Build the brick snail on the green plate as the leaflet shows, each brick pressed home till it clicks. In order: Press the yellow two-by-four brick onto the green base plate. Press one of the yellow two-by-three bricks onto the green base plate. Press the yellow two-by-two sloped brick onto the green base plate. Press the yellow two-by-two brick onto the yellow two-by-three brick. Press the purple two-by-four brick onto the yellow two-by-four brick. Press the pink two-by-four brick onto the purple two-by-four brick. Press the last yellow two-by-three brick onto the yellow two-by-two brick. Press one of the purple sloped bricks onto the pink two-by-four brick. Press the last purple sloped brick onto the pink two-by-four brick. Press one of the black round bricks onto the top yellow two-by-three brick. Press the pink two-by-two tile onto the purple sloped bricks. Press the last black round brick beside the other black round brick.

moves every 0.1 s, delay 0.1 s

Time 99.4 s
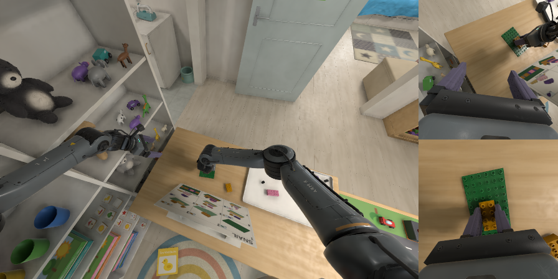C560 R499715325505595532599500485030e560611292 L432664331549583527553496415094e387571244

R500509499
R501509499
R501509498
R501509498
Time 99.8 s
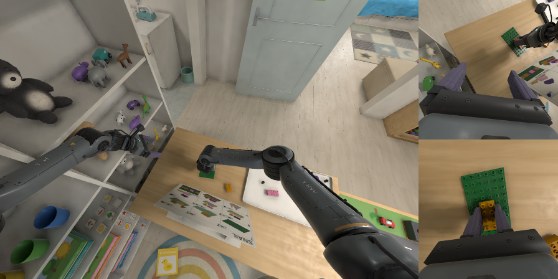C560 R499716324505595532599500485030e560612292 L432664331549583527553497415094e387571244

hold
R501510498
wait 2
R500500499
R500499499500500500510
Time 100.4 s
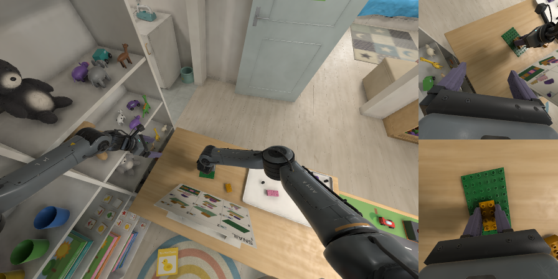C560 R499716324505595532599500485030e560612292 L432664332549583527553497415094e387571244

hold
hold
hold
hold
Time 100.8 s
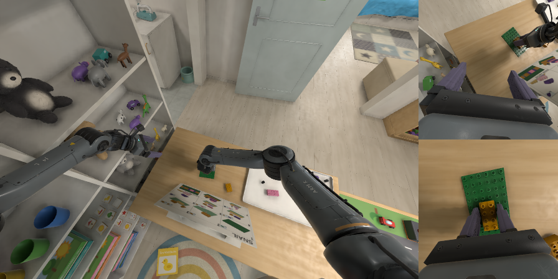C560 R499715324505595532599500485040e560611292 L432664331549583527553496415094e387571244

hold
R500488501500500500504
R502476498
R512473488499496500500
R524477475499492500500
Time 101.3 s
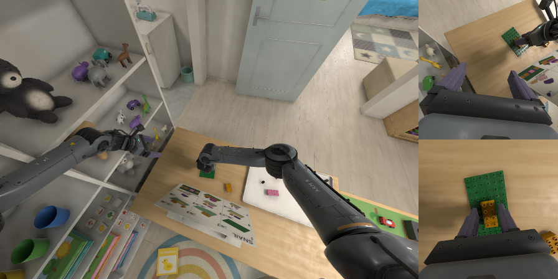C560 R500709323504595532599500486044e566608294 L431664332549583527553497415094e387571244

R532482467499489500500
R534488462499487500500
R535494460499487500500
R536498460499487499500
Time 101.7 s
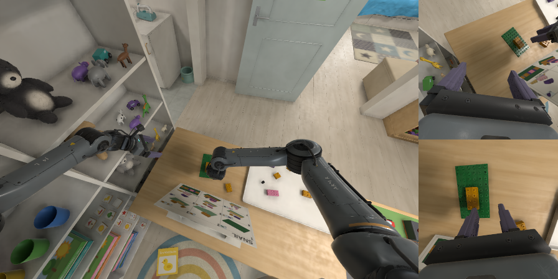C560 R513701309499595531600500503044e586605294 L431664331549583527553496415094e387571244

R534503463499488499500e537494492
R529508467499490500500e532495491
R520511478500494500500
R512512488500497500500
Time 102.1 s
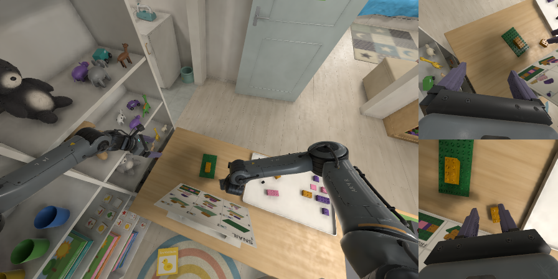C560 R527703294494595530598500519044e599603291 L432664331549583527553496415094e387571244

R504508495
R502504498
R500502500
hold
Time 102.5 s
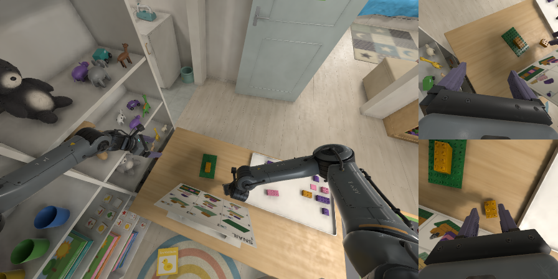C560 R529706292494595530598500521044e600604290 L431664331549583527553496415094e387571244

hold
hold
R502508500500501500500
R503516500500502500500
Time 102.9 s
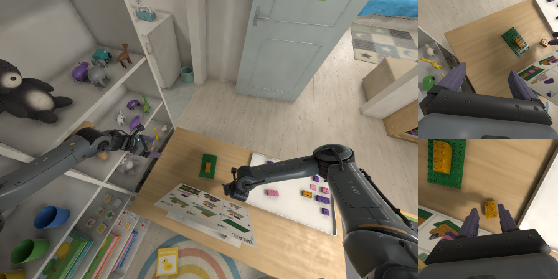C560 R530708292494595530598500520044e600605289 L432664331549583527553496415094e387571244

R502520499500502500500
R501520500
R500517500
R501512500
